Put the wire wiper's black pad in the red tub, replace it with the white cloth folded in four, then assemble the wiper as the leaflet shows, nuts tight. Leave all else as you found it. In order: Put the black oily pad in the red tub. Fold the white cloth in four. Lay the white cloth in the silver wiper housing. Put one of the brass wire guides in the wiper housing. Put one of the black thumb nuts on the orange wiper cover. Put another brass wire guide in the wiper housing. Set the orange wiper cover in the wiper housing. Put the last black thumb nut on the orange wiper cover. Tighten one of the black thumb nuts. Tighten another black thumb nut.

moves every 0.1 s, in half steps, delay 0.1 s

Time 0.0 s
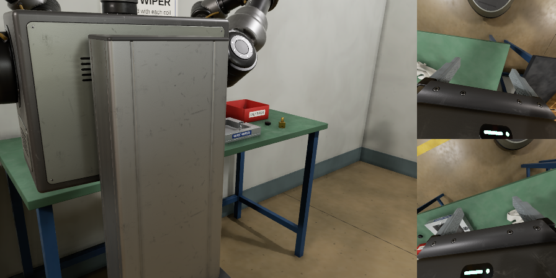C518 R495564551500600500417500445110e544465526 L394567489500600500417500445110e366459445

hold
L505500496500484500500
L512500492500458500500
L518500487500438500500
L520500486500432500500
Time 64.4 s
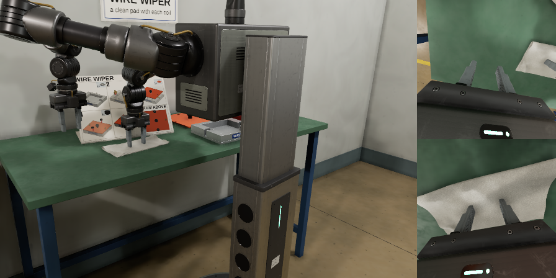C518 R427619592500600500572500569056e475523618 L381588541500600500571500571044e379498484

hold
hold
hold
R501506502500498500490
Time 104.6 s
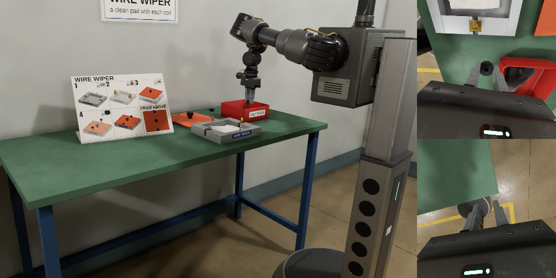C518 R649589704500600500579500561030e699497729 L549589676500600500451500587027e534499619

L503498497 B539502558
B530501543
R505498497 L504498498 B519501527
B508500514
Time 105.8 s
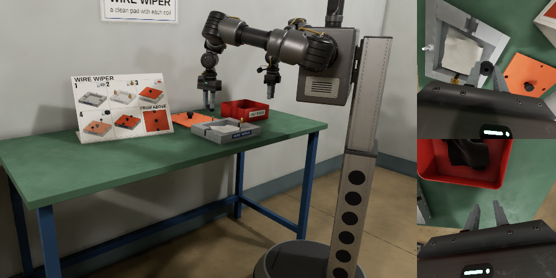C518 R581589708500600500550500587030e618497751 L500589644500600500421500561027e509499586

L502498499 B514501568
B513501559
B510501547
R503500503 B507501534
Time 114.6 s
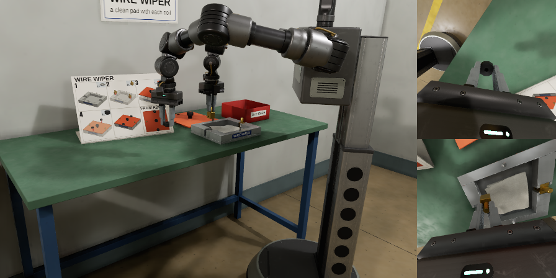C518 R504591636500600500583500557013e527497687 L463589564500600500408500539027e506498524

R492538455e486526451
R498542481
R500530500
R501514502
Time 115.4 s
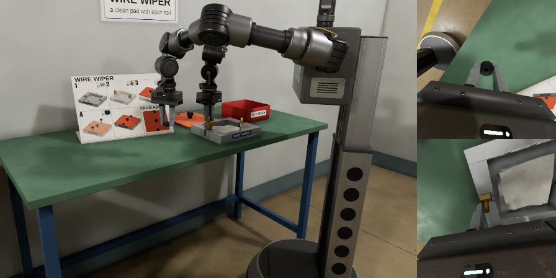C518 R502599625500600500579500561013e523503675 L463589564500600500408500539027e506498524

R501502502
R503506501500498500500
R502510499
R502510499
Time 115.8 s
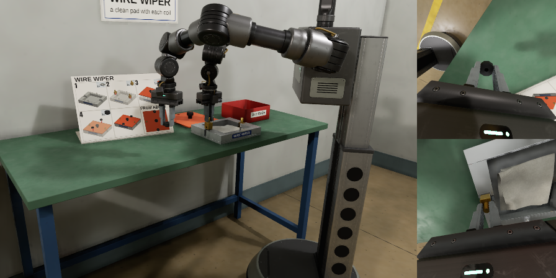C518 R502600625500600500579500562013e523503675 L463589564500600500408500539027e506498524

hold
hold
hold
R500514500
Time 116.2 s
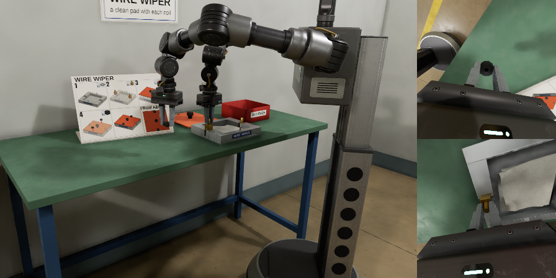C518 R503602625500600500578500562013e523504675 L463589564500600500408500539027e506498524

R500528500
R500534500
R500528500
R500518500
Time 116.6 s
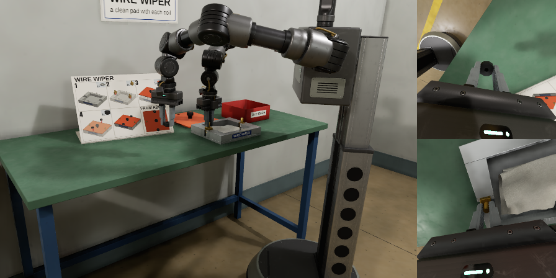C518 R502607625500600500578500562013e523508675 L463589564500600500408500539027e506498524

R500510500
R500504500
hold
hold
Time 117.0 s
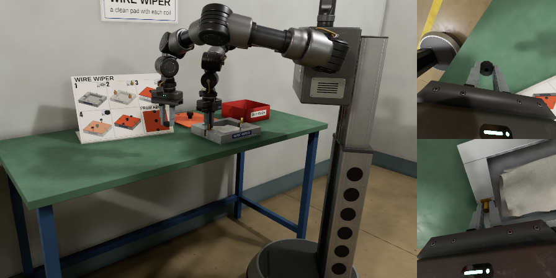C518 R502608625500600500578500562013e522509675 L463588564500600500408500539027e506498524

R500504500500500500523
hold
hold
hold
hold
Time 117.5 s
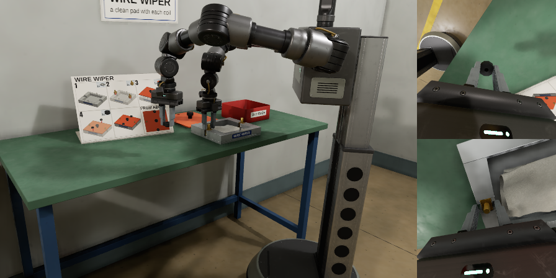C518 R502609625500600500578500562036e522510674 L463589564500600500408500539027e506498524

hold
hold
R500456500500500500534
R497416508500504500500
R488406536500520500500
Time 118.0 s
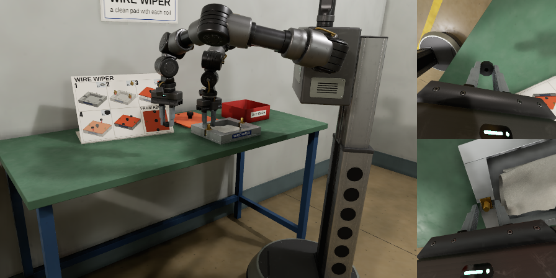C518 R502604625500600500578500562036e522509675 L463589564500600500408500539027e506498524

R481432568500540500500e519454560
R469462596500554500500e521474574
R462480608500560500500
R462490612499564498500
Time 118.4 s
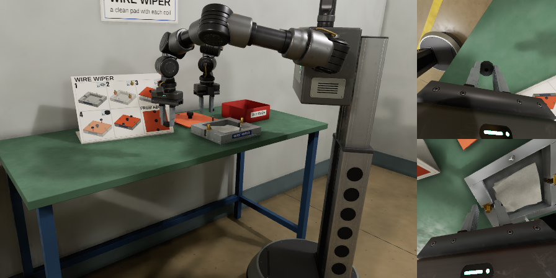C518 R498592638500600500592500540043e526499685 L463588564500600500408500539027e506498524

R462490612500564500500
R465490611500564500500
R465490611500564500500
R464490612500564500500
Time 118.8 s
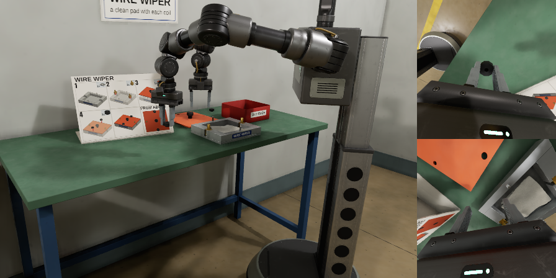C518 R491590659500600500600500498070e530500699 L463589564500600500408500539027e506498524

R462490612502562499500e521496541
R462490612502562499500e517486527
R463490610501562502500e515486522
R464490607501564502500
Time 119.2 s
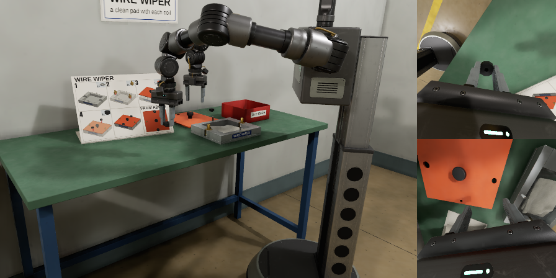C518 R484589681501600500591499458070e534499707 L463589564500600500408500539027e506498524

R466496604501562502500
R473510581500548500500
R482528552500528500500
R491536524502512499500
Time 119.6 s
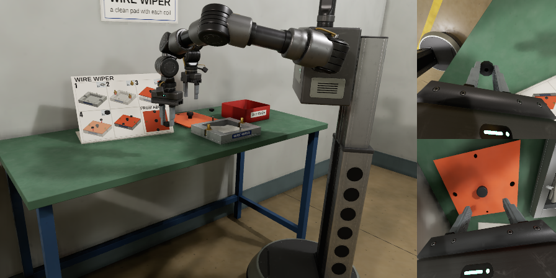C518 R478589699500600499570499428070e536501711 L463588564500600500408500539027e506498524

R499536507
R500522500
hold
hold
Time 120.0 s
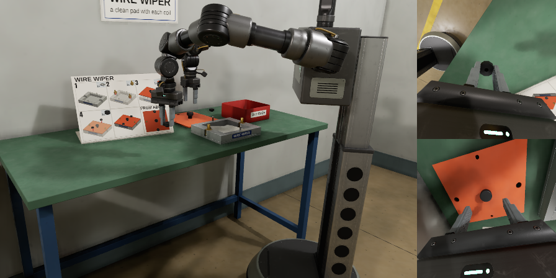C518 R477595700501600500567500426070e534506710 L463589564500600500408500539027e506498524

hold
R501534502
R503568505
R503584505
R500570504
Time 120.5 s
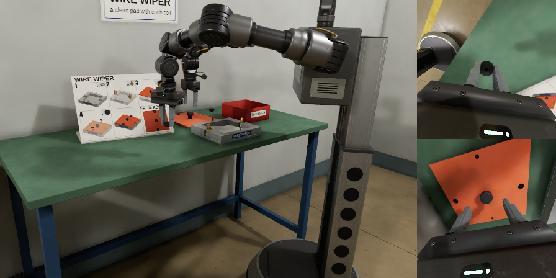C518 R477600701501600500567500426070e534510710 L463588564500600500408500539027e506498524

R499560503
R500552500
R502534499
hold
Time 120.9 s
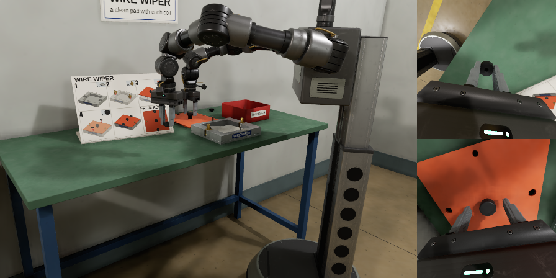C518 R477613702501600500567500426070e533518708 L463589564500600500408500539027e506498524

hold
hold
hold
hold
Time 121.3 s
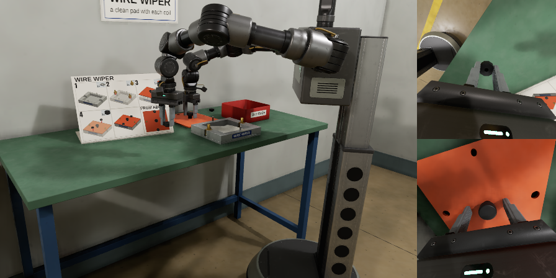C518 R477615702500600500567500426070e533519708 L463589564500600500408500539027e506498524

R500500500500500500460
R500500500500500500460
R500500500500500500460
R500500500500500500460
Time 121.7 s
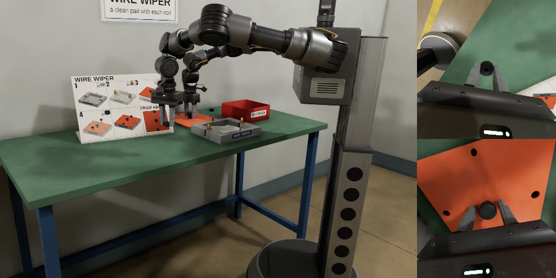C518 R477615702500600500567500426043e533519708 L463589564500600500408500539027e506498524

R500500500500500500464
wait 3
R503456501e505462511
R506412504
R508374503499500503500
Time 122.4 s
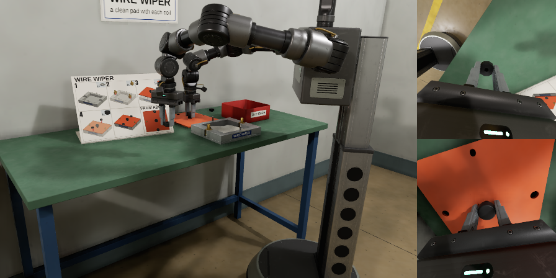C518 R478614702501600500568500426035e533518709 L463589564500600500408500539027e506498524

R518368496499498503500
R541392474500482500500
R562422454500464500500
R582456435500450500500
